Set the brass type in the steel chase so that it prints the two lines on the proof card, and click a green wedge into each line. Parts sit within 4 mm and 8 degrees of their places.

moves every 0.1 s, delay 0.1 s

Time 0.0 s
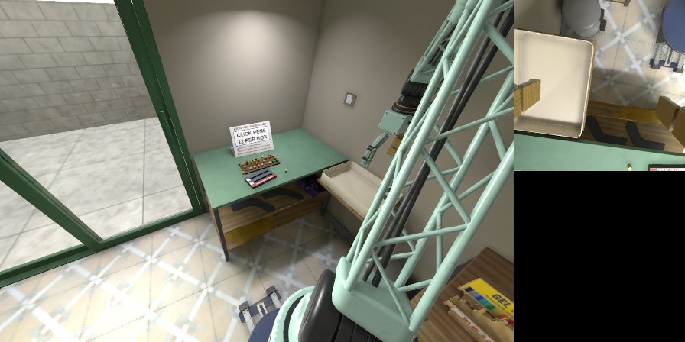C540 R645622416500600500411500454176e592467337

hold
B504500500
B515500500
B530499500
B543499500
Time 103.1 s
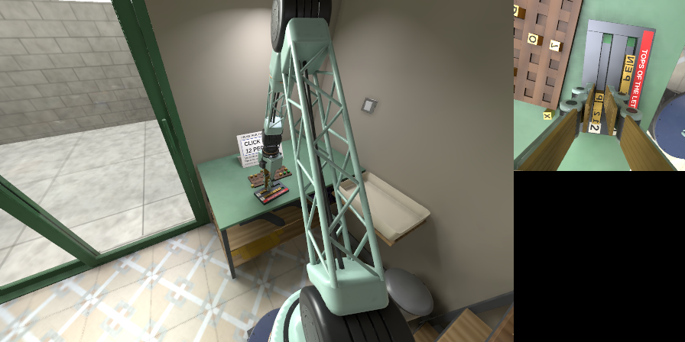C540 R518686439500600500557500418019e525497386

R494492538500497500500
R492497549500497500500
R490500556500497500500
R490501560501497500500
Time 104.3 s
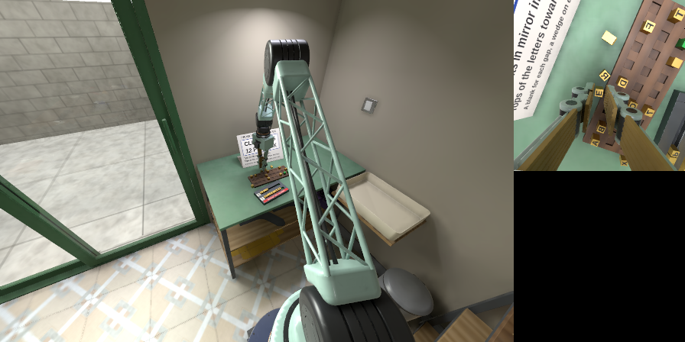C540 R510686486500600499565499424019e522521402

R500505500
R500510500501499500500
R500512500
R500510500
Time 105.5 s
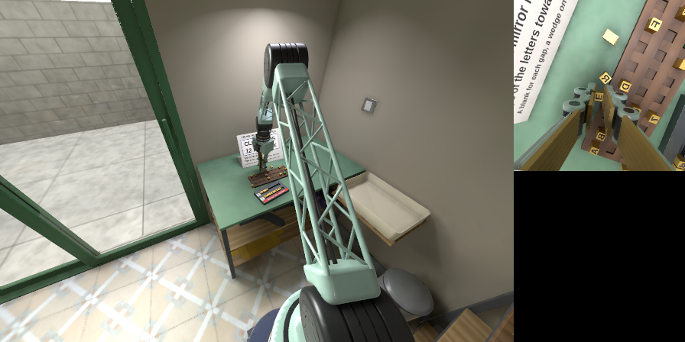C540 R510691486500600500566501425013e522523403

R500483500
R501480499
R503480490499501500500
R505482478
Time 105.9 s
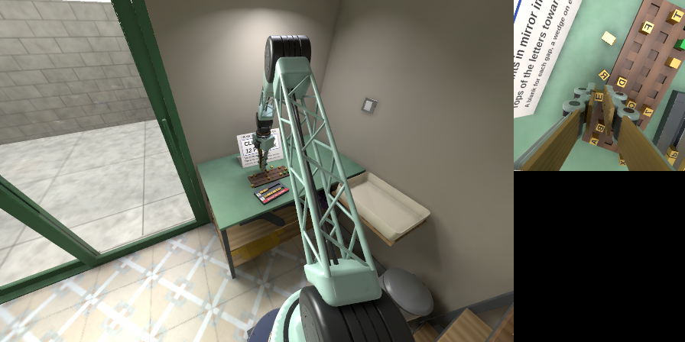C540 R510684485500600501566501425013e522519401

R509488464500502500500
R512494454499503500500
R514499447498504500500
R514500444498504500500
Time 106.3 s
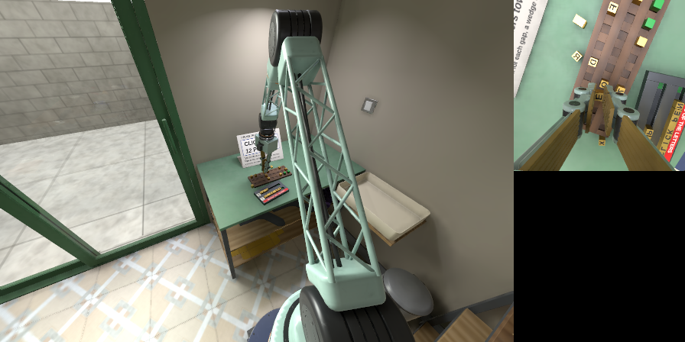C540 R514680469499600502563502422013e524506392

R513500445498503499500
R512502450497503499500
R510507461496503499500
R507511473
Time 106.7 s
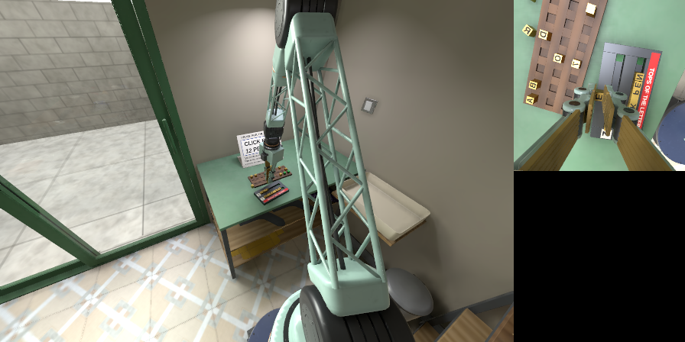C540 R520680446500600503558503419013e527495384

R503513486
R501512496
R500507501
hold
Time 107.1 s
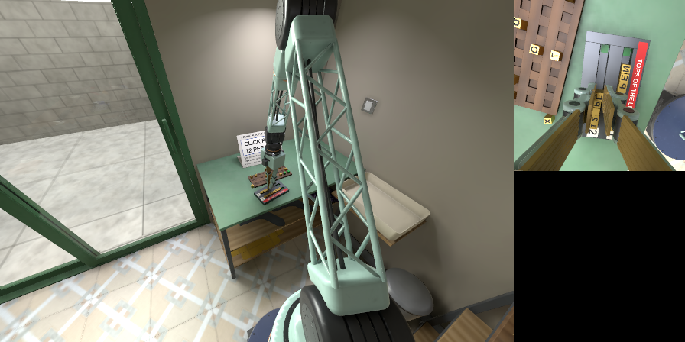C540 R521685440500600500558500418013e528496385

hold
hold
hold
R500502500
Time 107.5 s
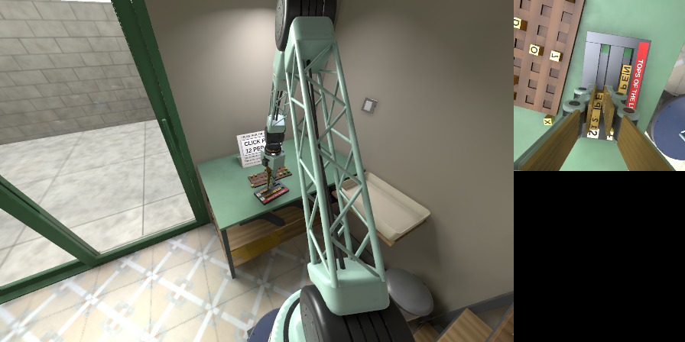C540 R521685440500600500558500418013e528497385

R500504500
R500505500
R500505500
R500506500
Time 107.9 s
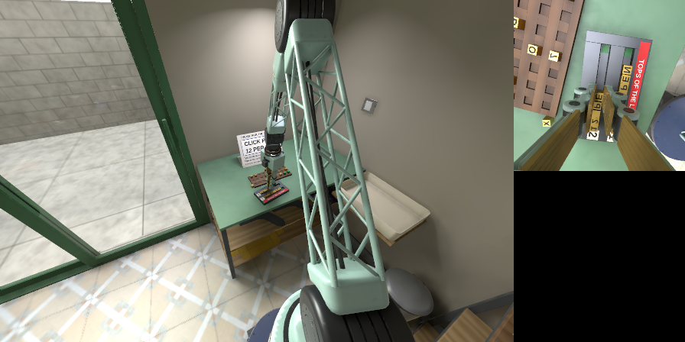C540 R521687440500600500558500418013e528498386

R500506500
R499504499
R499502499500500500510
R499501500500500500506
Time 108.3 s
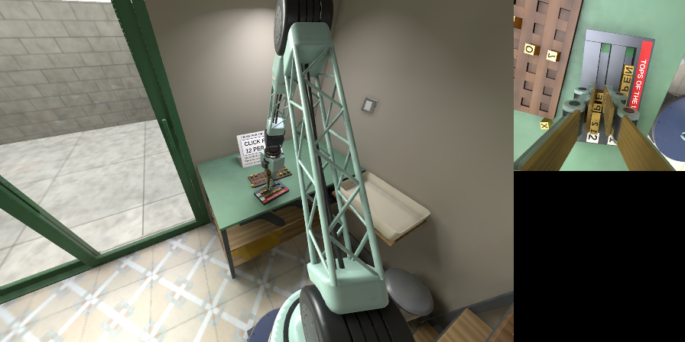C540 R521689440500600500558500418013e527499387

R500501500
hold
hold
hold
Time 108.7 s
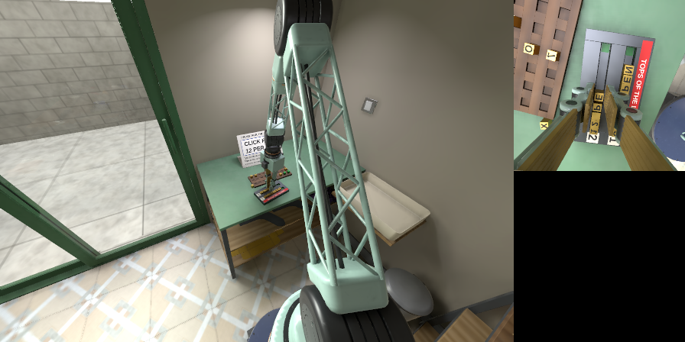C540 R521689440500600500558500418019e527499388

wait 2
R500495500
R500490501500502500500
R499489506500508500500
R498492514500516500500
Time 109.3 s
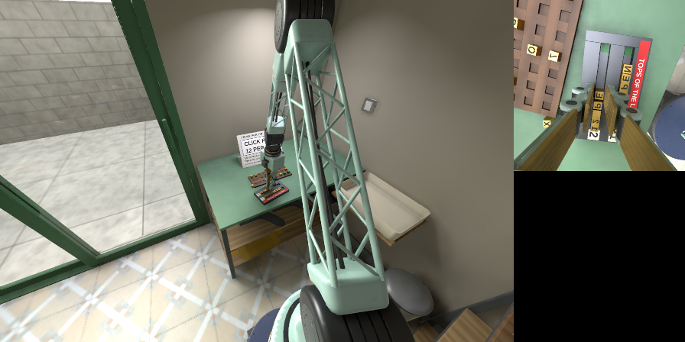C540 R521686441500600500555500417019e527498386

R498494522500525500500
R497494528500533500500
R497497531500537500500
R497500533500539500500
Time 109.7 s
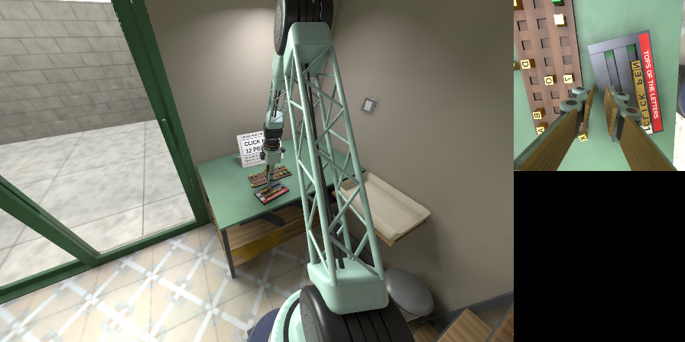C540 R520684452500600499508499400019e527501388

R497500534501540500500
R497500534501540500500
R496500534502540500500
R496501534502540500500
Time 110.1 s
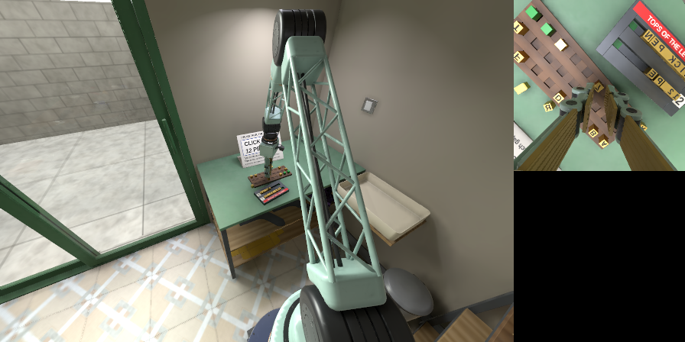C540 R518683468500600499448499414019e527508394

R496501534502540500500
R497500534502540500500
R497502533501539500500
R497503531501536500500
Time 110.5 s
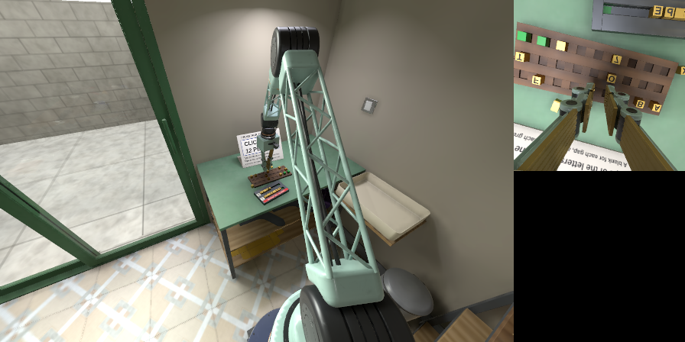C540 R517683481500600499412499453019e526514398

R498505526502531500500
R498506520502523500500
R499505512502514500500
hold
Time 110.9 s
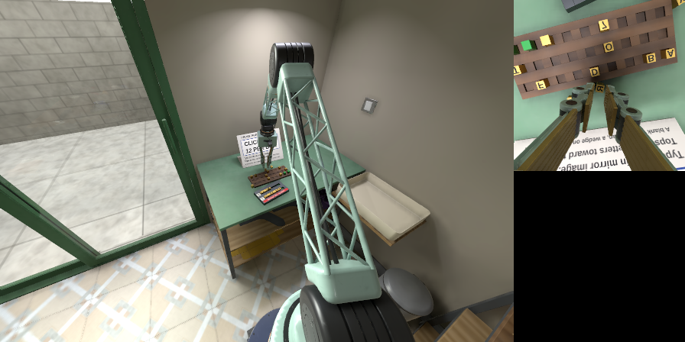C540 R516686491500600499400500494019e526523404

R500500500
hold
hold
hold
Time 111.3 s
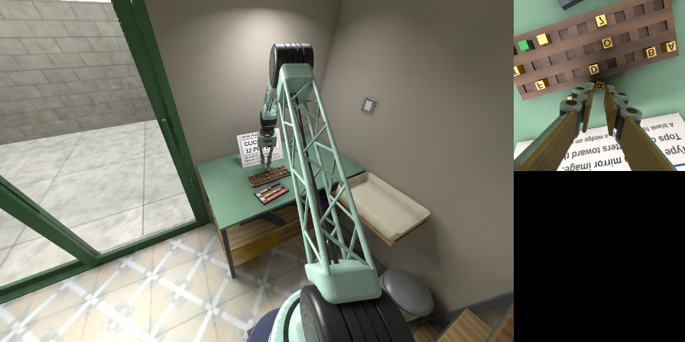C540 R516686492500600500400500496019e526523404

R500505500
R500510500
R500512500
R500509500
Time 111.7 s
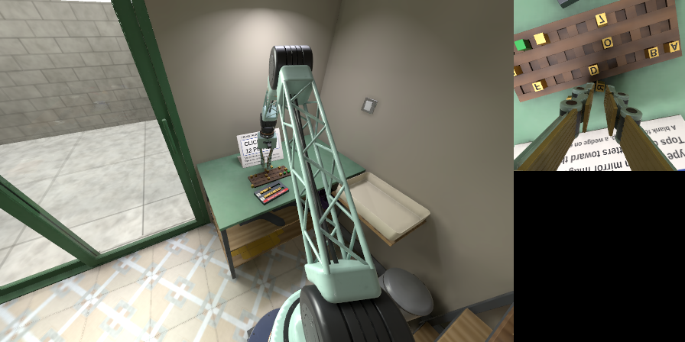C540 R516689492500600500400500496019e526525404

R500506500
R500503500501500500481
R500501500
hold
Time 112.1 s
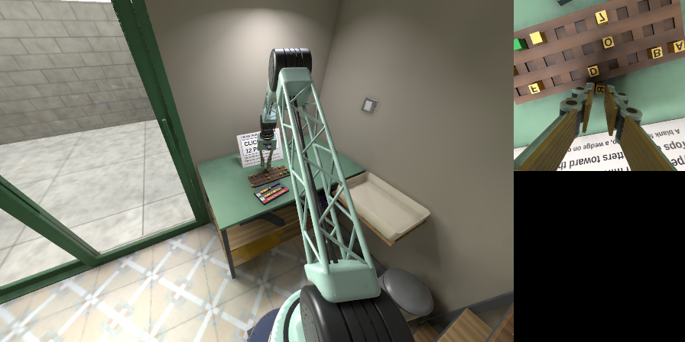C540 R516691492500600500400500496019e526526405

hold
hold
hold
R500499500
R500495500
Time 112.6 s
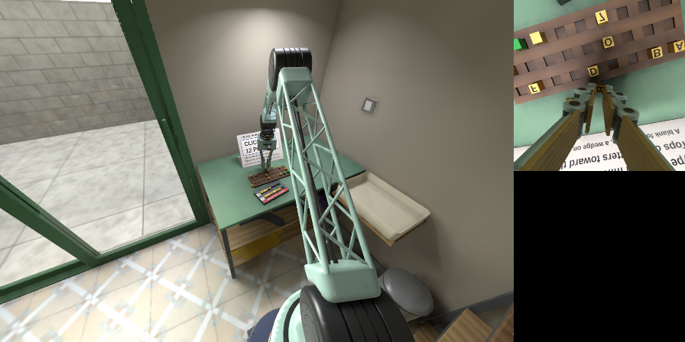C540 R516691492500600501400500496013e526526405

R500490500
R500484500
R500481498499501500500
R502480489499507500500
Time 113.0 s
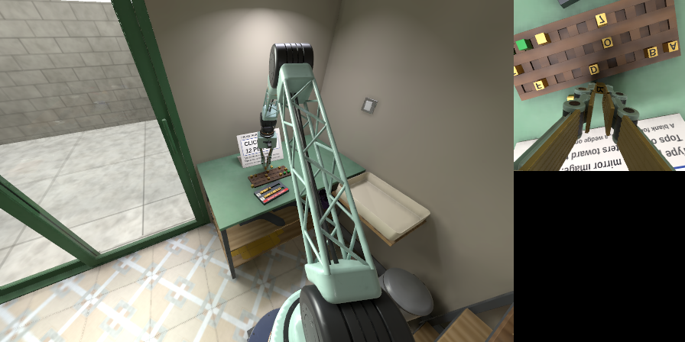C540 R516686491500600501400500496013e526523404

R505483477499514500500
R507488462499521500500
R509495451499528500500
R511498443498533500500
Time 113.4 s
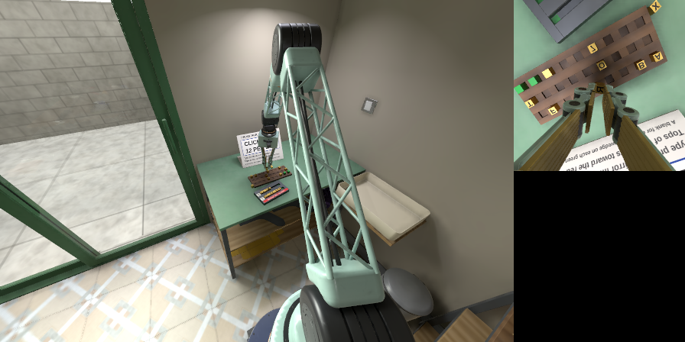C540 R519680476500600502404499528013e528509395

R512499440498535500500
R511500442497533500500
R510502447496530500500
R508507459496524500500
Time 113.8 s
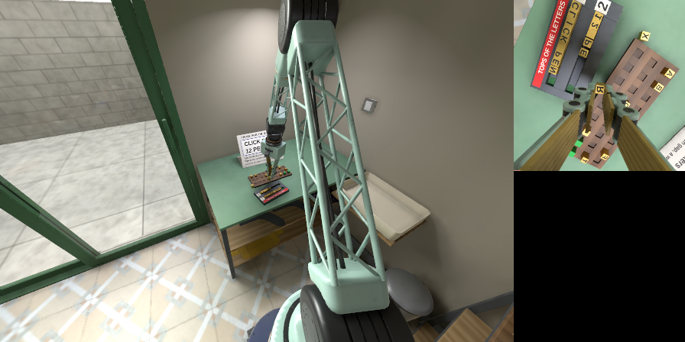C540 R524680451500600502430498572013e530496385

R505512471497517500500
R502513485497509500500
R501511496
R500507501
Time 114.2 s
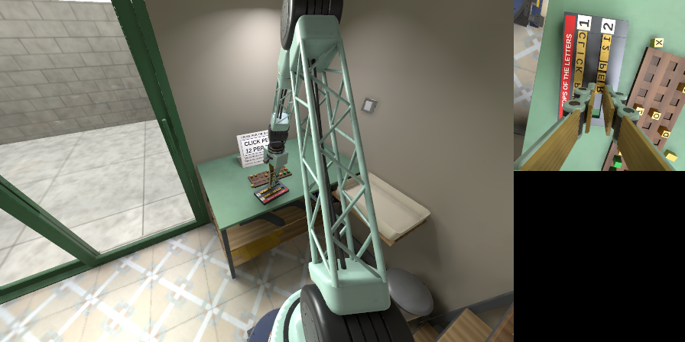C540 R525685443500600500443500582013e531497386

hold
hold
R500500500501500500500
hold
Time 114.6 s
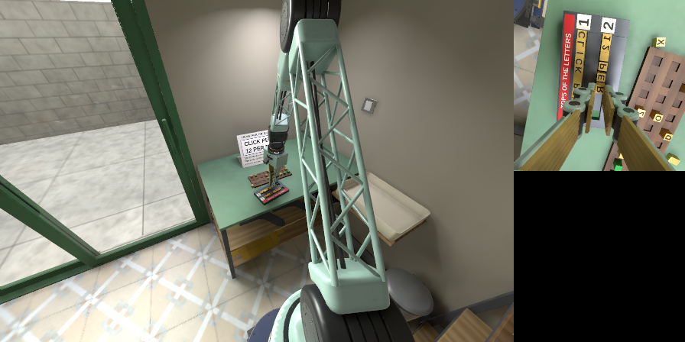C540 R525685443500600500443500582013e531498386

hold
hold
R500502500
R500504500
R500505500
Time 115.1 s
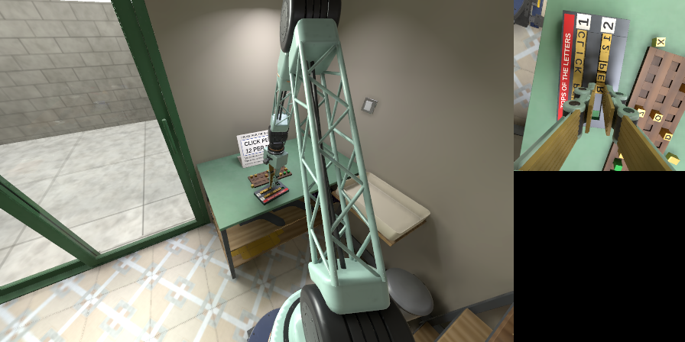C540 R525686443500600500443500582013e531498387

R500505500
R500505500
R499505499
R498503499
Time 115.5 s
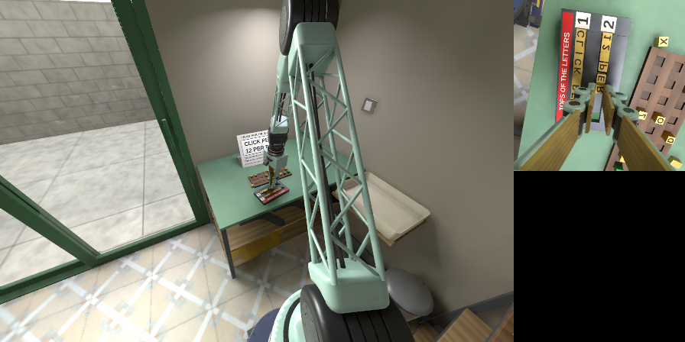C540 R525688443500600500443500582013e531500388

R497502498
R497500498
R497500498
R497500498
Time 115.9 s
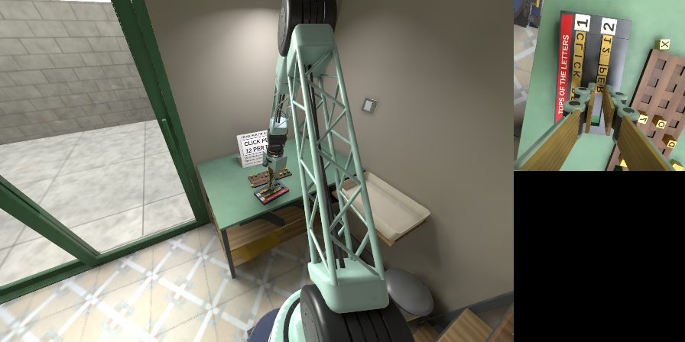C540 R524689442500600500443500582013e530500388

R497501498500500500510
R498501499500500500506
hold
hold
